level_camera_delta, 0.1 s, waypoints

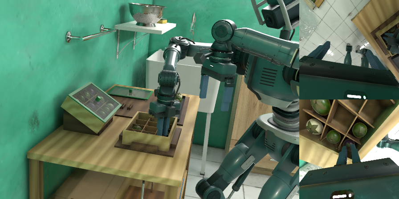R 93 492 1174, 0 100 0, 83 0 55, 14. L 220 288 970, 0 100 0, -39 0 92, 110. Base. Camera 1318, 3 30 95, 100 -9 0

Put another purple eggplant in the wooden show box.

R500480510500500500500 L500500499
